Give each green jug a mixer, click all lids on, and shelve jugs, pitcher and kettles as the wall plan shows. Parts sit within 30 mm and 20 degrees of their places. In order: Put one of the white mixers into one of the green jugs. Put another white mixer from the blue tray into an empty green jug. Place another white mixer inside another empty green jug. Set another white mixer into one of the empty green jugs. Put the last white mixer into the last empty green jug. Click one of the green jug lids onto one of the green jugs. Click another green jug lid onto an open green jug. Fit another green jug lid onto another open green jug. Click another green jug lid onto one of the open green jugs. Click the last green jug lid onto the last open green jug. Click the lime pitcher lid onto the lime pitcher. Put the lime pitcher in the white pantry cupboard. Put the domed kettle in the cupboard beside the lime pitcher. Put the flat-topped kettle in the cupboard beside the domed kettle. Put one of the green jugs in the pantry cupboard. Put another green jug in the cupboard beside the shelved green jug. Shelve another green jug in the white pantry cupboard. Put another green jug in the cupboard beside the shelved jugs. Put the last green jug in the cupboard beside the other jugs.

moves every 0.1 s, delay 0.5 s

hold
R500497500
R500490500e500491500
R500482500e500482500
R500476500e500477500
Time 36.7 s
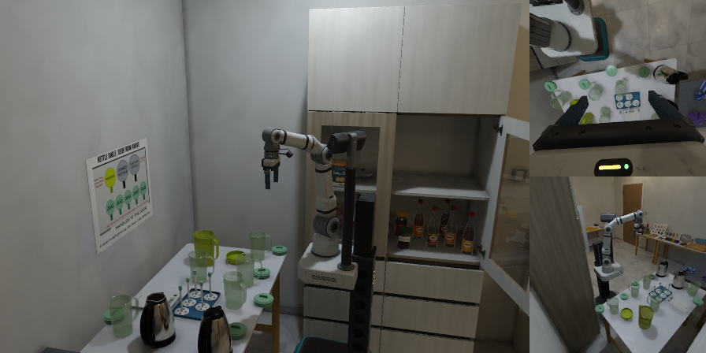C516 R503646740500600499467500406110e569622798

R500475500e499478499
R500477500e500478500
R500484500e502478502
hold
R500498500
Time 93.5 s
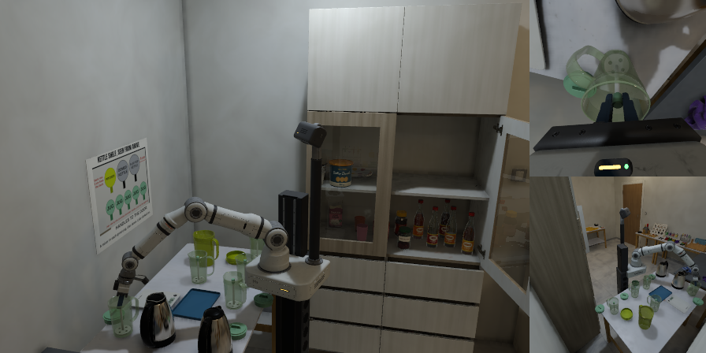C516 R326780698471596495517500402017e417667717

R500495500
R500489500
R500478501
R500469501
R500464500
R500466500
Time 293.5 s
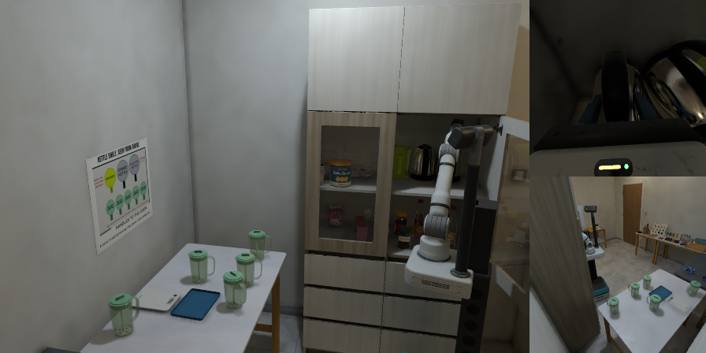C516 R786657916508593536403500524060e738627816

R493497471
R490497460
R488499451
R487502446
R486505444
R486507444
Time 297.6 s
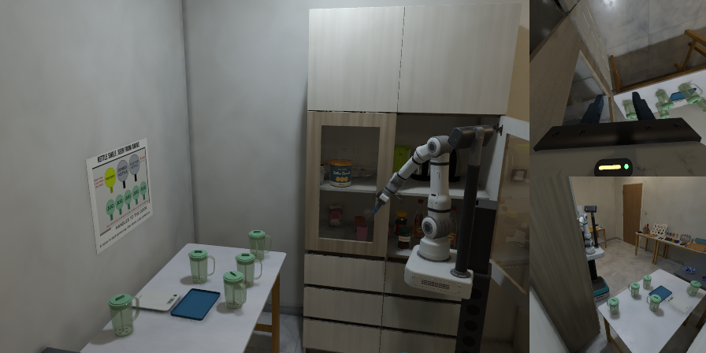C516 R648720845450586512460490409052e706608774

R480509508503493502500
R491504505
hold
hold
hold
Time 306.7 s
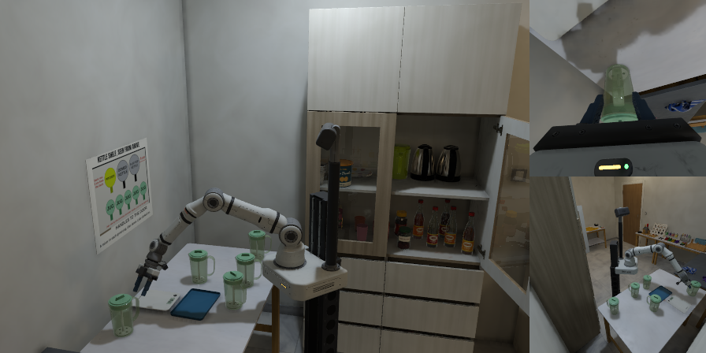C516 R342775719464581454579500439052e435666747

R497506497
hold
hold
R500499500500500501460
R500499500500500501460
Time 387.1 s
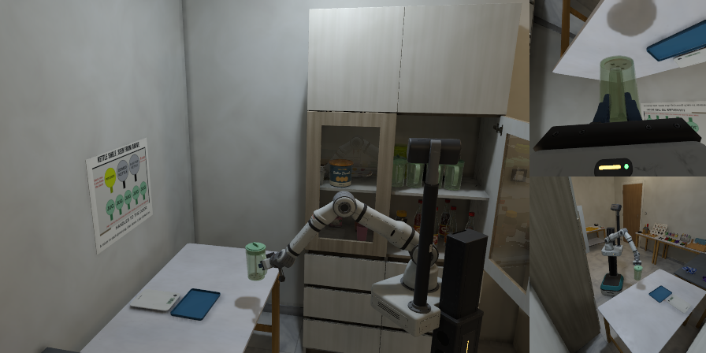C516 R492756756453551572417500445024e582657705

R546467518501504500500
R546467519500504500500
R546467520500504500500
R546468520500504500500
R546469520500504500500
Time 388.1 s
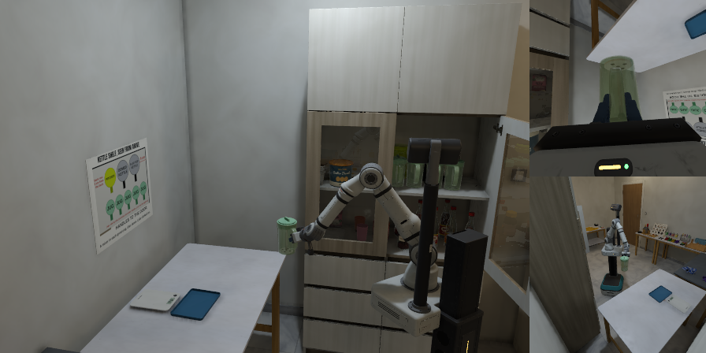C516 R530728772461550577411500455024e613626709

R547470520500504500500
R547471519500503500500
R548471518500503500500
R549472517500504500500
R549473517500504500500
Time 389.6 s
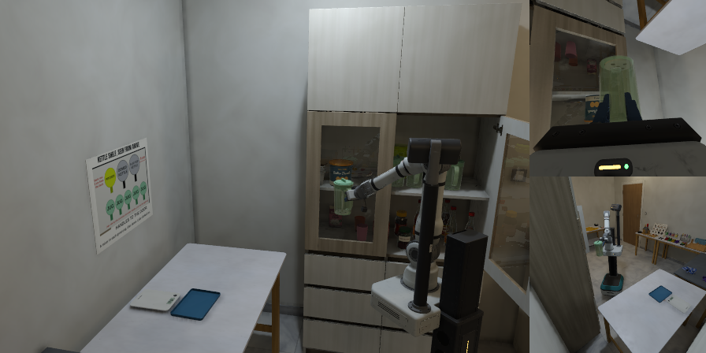C516 R605684800476552582404500472024e672608687

R551486512501508500500
R550487512501509500500
R550488511501509500500
R551489510500509499500
R552490509500509500500
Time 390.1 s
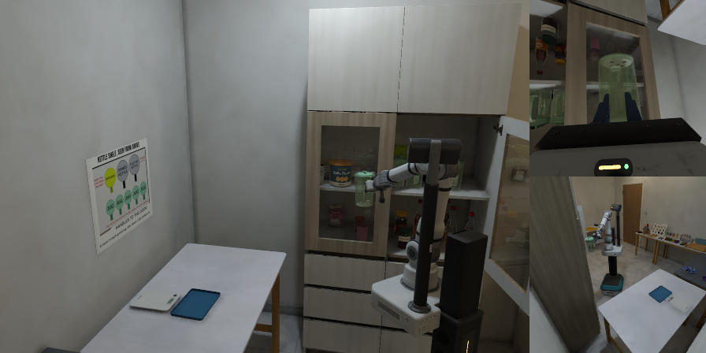C516 R633674807486551585401500483024e675609676

R552491508500509500500
R553493507501510500500
R555493506501510499500
R556495504500509499500
R557496502499509500500
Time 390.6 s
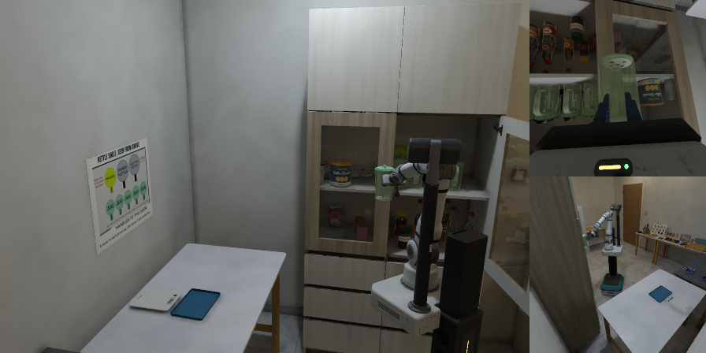C516 R662667813500551586400500500024e670609673

R559497501500509500500
R560498499500509500500
R561500497500509500500
R560501496499508499500
R559502494499507499500
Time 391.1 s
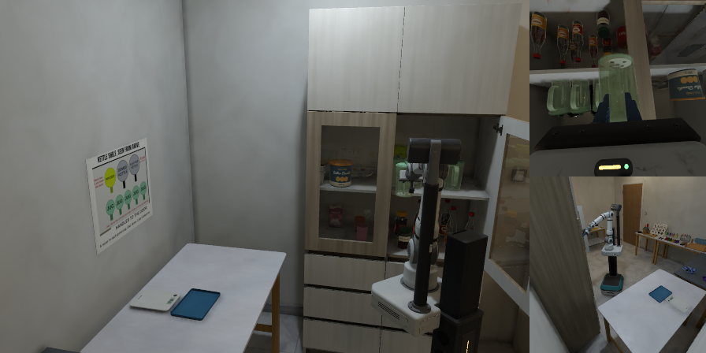C516 R689664816514550585401500516024e666609677

R559502494499506500500
R559503493500505500500
R558503492500504500500
R558503492
R557503491
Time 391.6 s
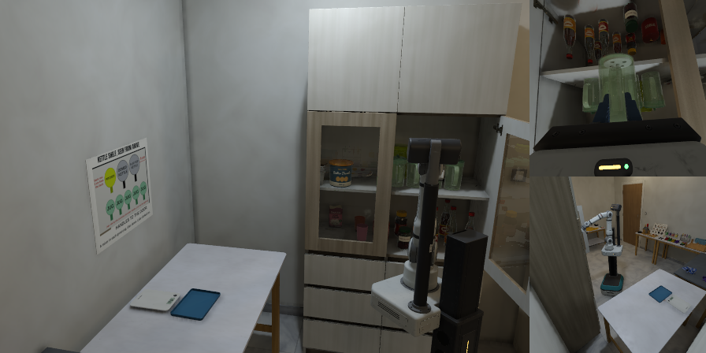C516 R716662815525551582405499530024e665608685

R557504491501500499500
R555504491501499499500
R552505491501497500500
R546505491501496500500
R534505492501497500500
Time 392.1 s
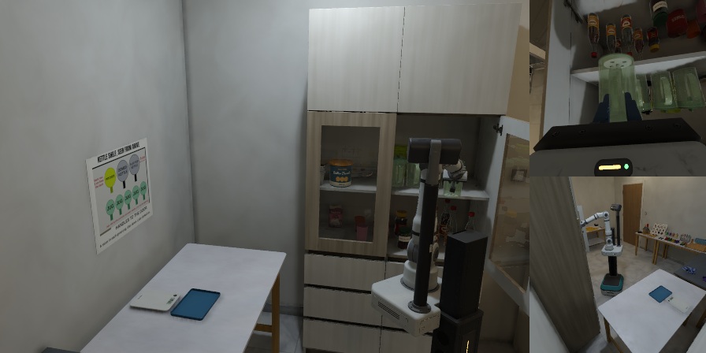C516 R750664811532552579407500538024e672608697

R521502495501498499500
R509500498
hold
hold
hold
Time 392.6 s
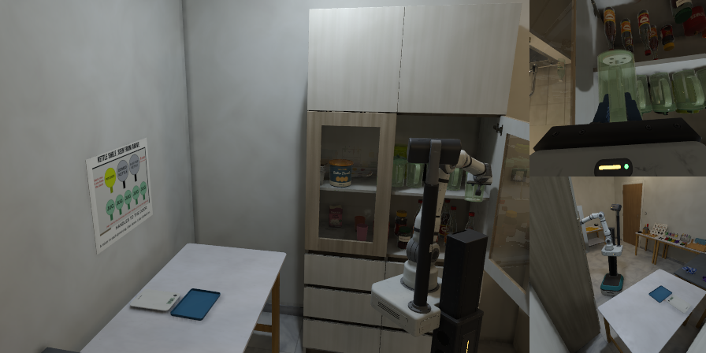C516 R778667806529551581406500534024e687610706

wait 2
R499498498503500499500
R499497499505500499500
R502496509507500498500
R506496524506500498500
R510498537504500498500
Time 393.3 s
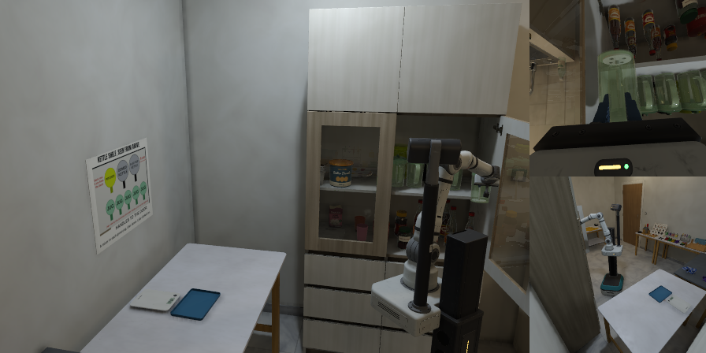C516 R783667805528550582405500532024e691611708

R511499543
R512499545
R512499546
R512499546
R512499546
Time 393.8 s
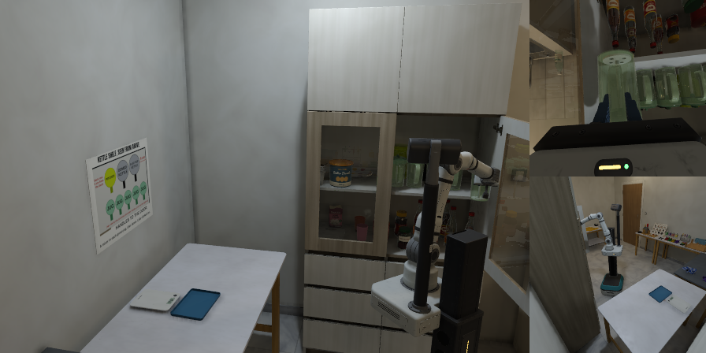C516 R784666808529543586405500532024e693612709

R512499546
R512499546
R512499546
R512499545
R510502538
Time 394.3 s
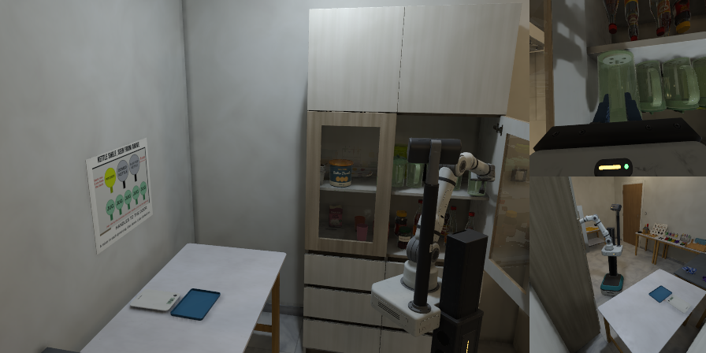C516 R791666831529542586405500532024e703619722

R508506529
R505509515
R502509506501500500528
R500505500
hold
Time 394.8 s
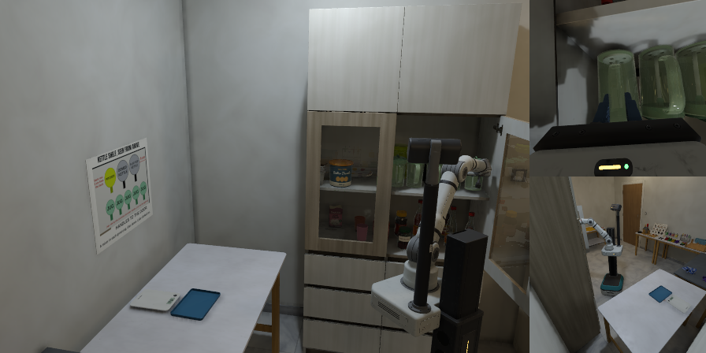C516 R796667853529542586405500532024e714631739

R500501500
hold
hold
hold
hold
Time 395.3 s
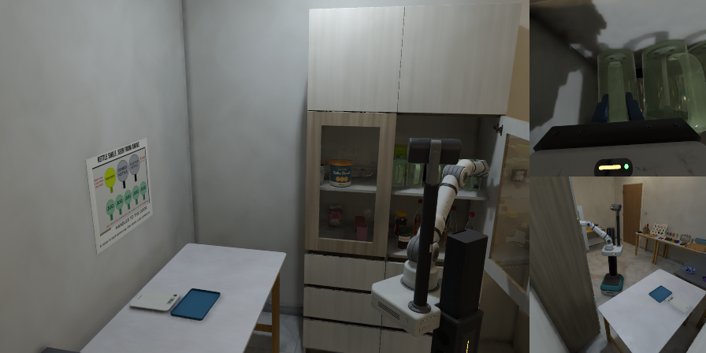C516 R799671863529541586405500532033e717637745

R498500494
R495499485
R490497471
R487496460
R485497451
R485497446
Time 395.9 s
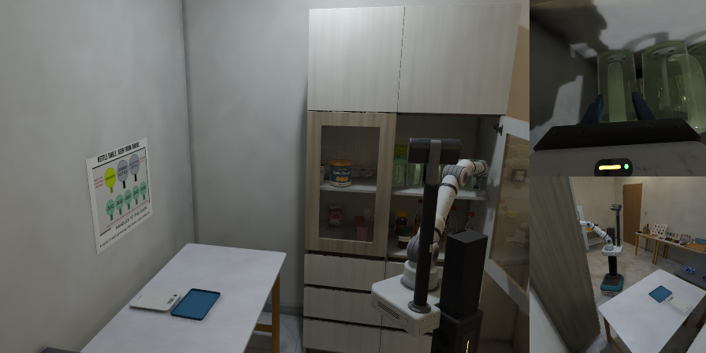C516 R799671863529541586405500532052e717637745

R485498444
R486498444
R488499448
R489499454
R492500466
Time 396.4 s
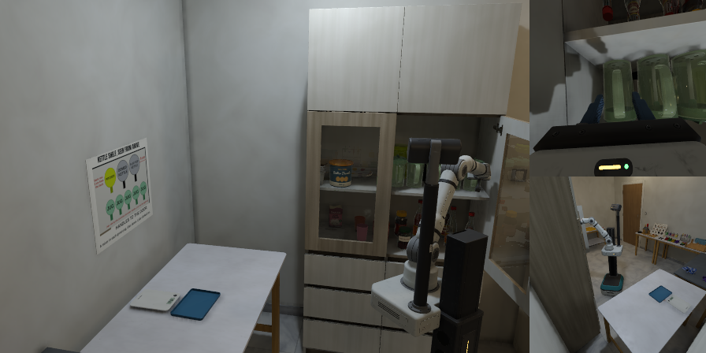C516 R793670845529541586405500532052e710626733

R495500479
R499500490
hold
R500500500
hold
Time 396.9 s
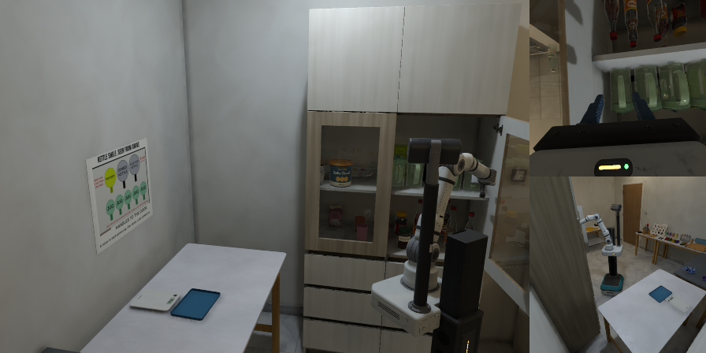C516 R787668818530541586405500532052e699615716

hold
hold
hold
hold
hold
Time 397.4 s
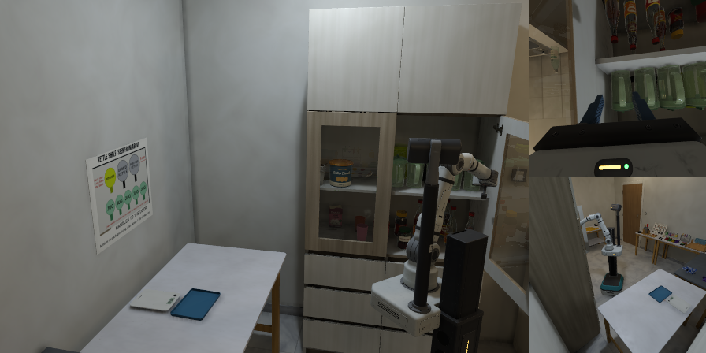C516 R786668814529541586405500532052e696613712

hold
hold
hold
hold
hold
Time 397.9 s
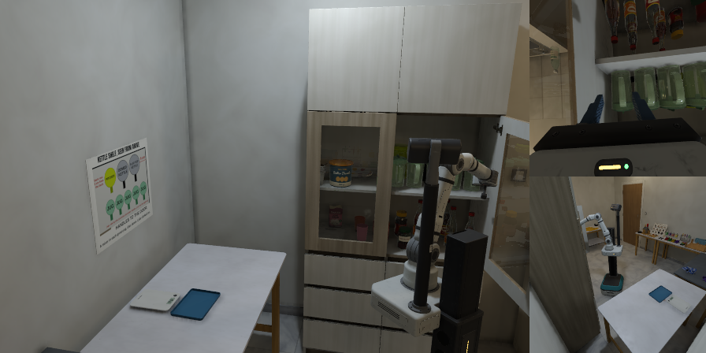C516 R786668814529541586405500532052e696614713

done
